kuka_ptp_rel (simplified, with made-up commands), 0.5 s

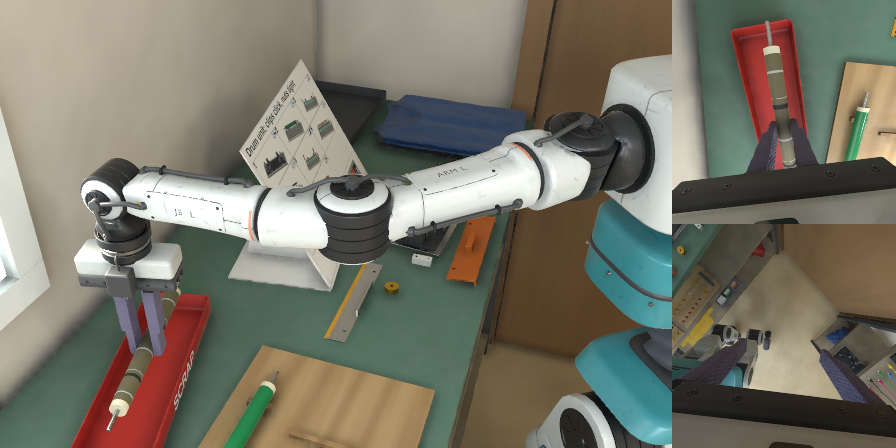R joints -2 113 35 121 -52 103 -136, 290 -331 321, 0 0 -100, 0 -100 0, 128. L joints 102 102 -101 47 89 -89 -78, 158 803 86, 0 -2 -100, -38 -93 1, 23. Torso joints 362. Base. Camera -620 752 782, 80 -24 -55, -28 -96 1

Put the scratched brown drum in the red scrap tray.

L: PTP_REL {A1 -0.91, A2 -6.14, A3 -9.88, A4 -11.13, A5 9.87, A6 5.27, A7 -5.21}
L: GRIP(0.2)
